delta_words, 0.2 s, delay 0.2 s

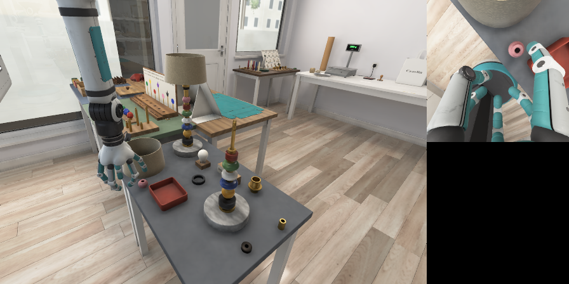R -293 452 539, 0 100 0, 58 0 -82, 45, tips 0 -30 147, 84 -27 147, 18 25 147, -18 25 147, -29 -9 147. Base. Camera 528, 2 48 88, 100 -4 0

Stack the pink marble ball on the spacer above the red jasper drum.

R right 11 up 13 away 4 ccw 28 open 1t500500500i484505500m500500500r500500500l500500500
